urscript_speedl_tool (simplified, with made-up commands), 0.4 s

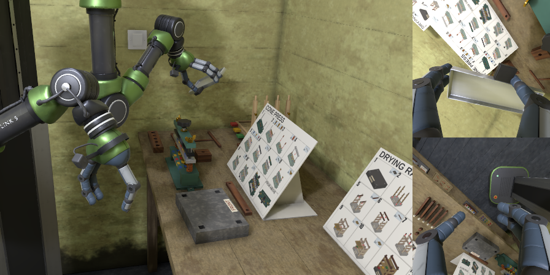R -176 424 726, 0 100 0, -91 0 42, 57, tips 0 -38 145, 12 37 146, -12 36 146. L 13 329 1384, 73 68 8, -57 56 60, 104, tips 0 60 146, 12 -59 147, -12 -63 147. Base. Camera 700, 2 36 93, 100 -5 0

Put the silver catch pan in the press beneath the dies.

right: speedl(in_tool([0.000, 0.000, 0.000, 0.00, 0.00, 0.00]), a=5)
right: rq_move(139)
right: set_thumb([0.000, 0.000, 0.000])
right: set_index([0.000, 0.000, 0.000])
right: set_middle([0.000, 0.000, 0.000])
left: speedl(in_tool([0.140, 0.205, -0.103, -0.54, 0.56, 0.60]), a=5)
left: rq_move(75)
left: set_thumb([0.000, 0.000, 0.000])
left: set_index([0.000, 0.000, 0.000])
left: set_middle([0.000, 0.000, 0.000])
set_base([0.000, 0.000, 0.000])
